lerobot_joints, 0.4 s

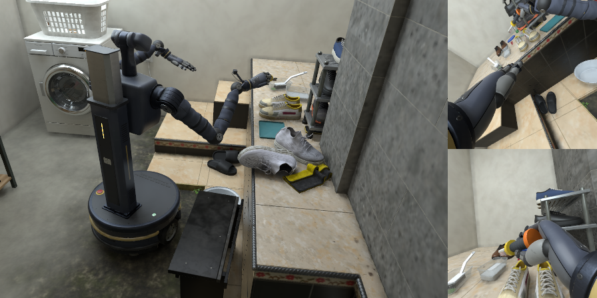R joints 32 29 6 100 -27 -47 78, 665 -510 892, 92 -23 -31, 5 -71 70, 11, tips 15 32 124, 24 64 126, 6 54 124, -10 43 56, -22 41 51. L joints 77 31 -53 81 95 -74 -26, 605 65 817, 6 -19 -98, -32 93 -20, 30, tips 56 -104 74, 27 -144 97, 4 -153 102, -18 -145 97, -40 -123 85. Torso joints 400. Base. Camera -1179 -1073 1564, 78 34 -53, 44 -90 6
{"right_j1.pos": 31.9, "right_j2.pos": 29.0, "right_j3.pos": 6.4, "right_j4.pos": 100.4, "right_j5.pos": -26.5, "right_j6.pos": -47.2, "right_j7.pos": 78.1, "right_grip.pos": 12, "right_thumb_x.pos": 15.4, "right_thumb_y.pos": 32.5, "right_thumb_z.pos": 123.7, "right_index_x.pos": 24.0, "right_index_y.pos": 63.9, "right_index_z.pos": 126.0, "right_middle_x.pos": 5.5, "right_middle_y.pos": 53.8, "right_middle_z.pos": 123.5, "right_ring_x.pos": -10.3, "right_ring_y.pos": 42.9, "right_ring_z.pos": 55.6, "right_little_x.pos": -21.9, "right_little_y.pos": 41.4, "right_little_z.pos": 50.6, "left_j1.pos": 77.5, "left_j2.pos": 30.6, "left_j3.pos": -53.2, "left_j4.pos": 81.5, "left_j5.pos": 94.6, "left_j6.pos": -73.8, "left_j7.pos": -25.6, "left_grip.pos": 31, "left_thumb_x.pos": 55.8, "left_thumb_y.pos": -103.9, "left_thumb_z.pos": 74.3, "left_index_x.pos": 27.0, "left_index_y.pos": -143.7, "left_index_z.pos": 96.9, "left_middle_x.pos": 4.1, "left_middle_y.pos": -153.1, "left_middle_z.pos": 101.7, "left_ring_x.pos": -17.9, "left_ring_y.pos": -145.4, "left_ring_z.pos": 97.0, "left_little_x.pos": -39.7, "left_little_y.pos": -122.6, "left_little_z.pos": 85.1, "t1.pos": 400.2, "forward.pos": 0.0, "left.pos": 0.0, "turn_left.pos": 0.0}

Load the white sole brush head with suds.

{"right_j1.pos": 31.9, "right_j2.pos": 29.0, "right_j3.pos": 6.5, "right_j4.pos": 100.5, "right_j5.pos": -26.4, "right_j6.pos": -47.3, "right_j7.pos": 78.0, "right_grip.pos": 0, "right_thumb_x.pos": 22.7, "right_thumb_y.pos": 63.9, "right_thumb_z.pos": 108.9, "right_index_x.pos": 19.1, "right_index_y.pos": 33.3, "right_index_z.pos": 111.3, "right_middle_x.pos": 5.6, "right_middle_y.pos": 52.3, "right_middle_z.pos": 122.8, "right_ring_x.pos": -10.7, "right_ring_y.pos": 42.3, "right_ring_z.pos": 55.9, "right_little_x.pos": -21.5, "right_little_y.pos": 41.4, "right_little_z.pos": 50.7, "left_j1.pos": 77.5, "left_j2.pos": 30.7, "left_j3.pos": -53.2, "left_j4.pos": 81.6, "left_j5.pos": 94.6, "left_j6.pos": -73.8, "left_j7.pos": -25.5, "left_grip.pos": 31, "left_thumb_x.pos": 55.8, "left_thumb_y.pos": -104.3, "left_thumb_z.pos": 74.5, "left_index_x.pos": 26.9, "left_index_y.pos": -143.7, "left_index_z.pos": 96.9, "left_middle_x.pos": 4.1, "left_middle_y.pos": -153.8, "left_middle_z.pos": 101.9, "left_ring_x.pos": -17.9, "left_ring_y.pos": -145.3, "left_ring_z.pos": 97.1, "left_little_x.pos": -39.6, "left_little_y.pos": -122.3, "left_little_z.pos": 85.4, "t1.pos": 400.3, "forward.pos": 15.6, "left.pos": -0.1, "turn_left.pos": -0.5}
